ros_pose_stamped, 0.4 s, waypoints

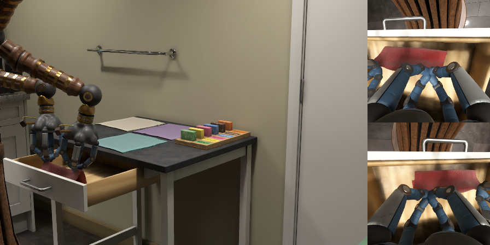R 289 -83 794, -15 21 -97, 72 69 3, 2, tips 0 -13 173, 8 -2 170, 0 9 171, -12 3 173. L 289 85 794, -15 -21 -97, -72 69 -4, 0, tips 0 13 173, 10 3 171, 0 -6 169, -12 -2 174. Base. Camera -778 -1557 1327, 74 64 -20, 66 -75 0
right_pose: {position: {x: 0.2891, y: -0.0835, z: 0.7943}, orientation: {x: -0.388, y: -0.913, z: -0.066, w: 0.111}}
right_gripper: {position: 0.0021}
right_thumb: {thumb_x: 0.0000, thumb_y: -0.0131, thumb_z: 0.1734}
right_index: {index_x: 0.0079, index_y: -0.0019, index_z: 0.1704}
right_middle: {middle_x: -0.0004, middle_y: 0.0086, middle_z: 0.1708}
right_ring: {ring_x: -0.0124, ring_y: 0.0029, ring_z: 0.1731}
left_pose: {position: {x: 0.2888, y: 0.0847, z: 0.7936}, orientation: {x: 0.387, y: -0.913, z: 0.068, w: 0.112}}
left_gripper: {position: 0.0000}
left_thumb: {thumb_x: 0.0000, thumb_y: 0.0126, thumb_z: 0.1730}
left_index: {index_x: 0.0098, index_y: 0.0028, index_z: 0.1712}
left_middle: {middle_x: 0.0000, middle_y: -0.0057, middle_z: 0.1692}
left_ring: {ring_x: -0.0123, ring_y: -0.0025, ring_z: 0.1736}
base: {forward: 0.0000, left: 0.0000, turn_left: 0.000}

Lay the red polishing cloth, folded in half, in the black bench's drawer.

right_pose: {position: {x: 0.3287, y: -0.0838, z: 0.7592}, orientation: {x: -0.385, y: -0.916, z: -0.077, w: 0.082}}
right_gripper: {position: 0.0005}
right_thumb: {thumb_x: 0.0000, thumb_y: 0.0059, thumb_z: 0.1600}
right_index: {index_x: -0.0171, index_y: 0.0000, index_z: 0.1515}
right_middle: {middle_x: -0.0004, middle_y: -0.0174, middle_z: 0.1508}
right_ring: {ring_x: 0.0181, ring_y: 0.0000, ring_z: 0.1498}
left_pose: {position: {x: 0.3281, y: 0.0850, z: 0.7591}, orientation: {x: 0.383, y: -0.917, z: 0.078, w: 0.083}}
left_thumb: {thumb_x: 0.0000, thumb_y: -0.0052, thumb_z: 0.1606}
left_index: {index_x: -0.0163, index_y: -0.0003, index_z: 0.1508}
left_middle: {middle_x: -0.0002, middle_y: 0.0153, middle_z: 0.1525}
left_ring: {ring_x: 0.0194, ring_y: 0.0002, ring_z: 0.1492}
base: {forward: 0.0001, left: -0.0001, turn_left: 0.000}
